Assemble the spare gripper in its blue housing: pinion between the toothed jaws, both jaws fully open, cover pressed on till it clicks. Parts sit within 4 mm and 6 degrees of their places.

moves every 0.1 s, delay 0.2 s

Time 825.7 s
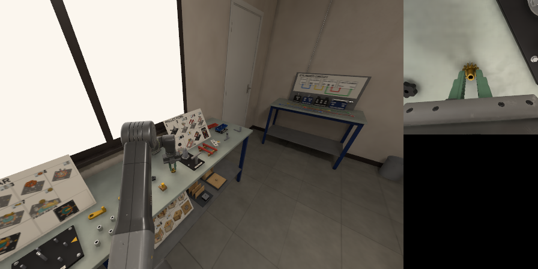C529 R452673429500600500594500534013e448561353

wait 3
R499494498
R497489496
R491480491501498500500
R484472485500497500500
R476462477500495500500
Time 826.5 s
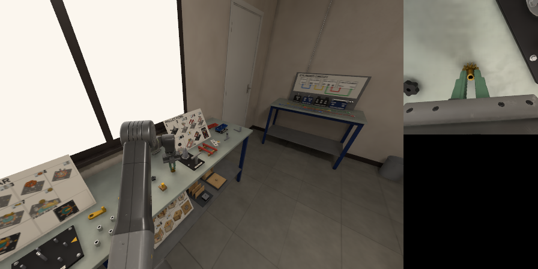C529 R452671428500600500594500534013e448559352

R470458471500494500500
R466456468500493500500
R465456466500492500500
R464457466499492500500
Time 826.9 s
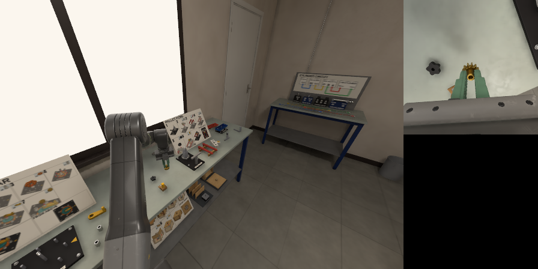C529 R442657420500600501592500540013e444548341

R465459467499493500500
R469469470499494500500
R474480475500495500500
R482493482500496500500
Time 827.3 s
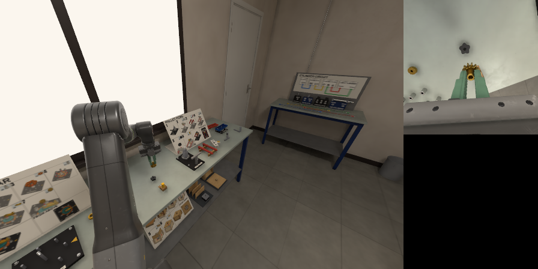C529 R426637405500600500586500551013e439533323

R488500489
hold
R499500498
hold
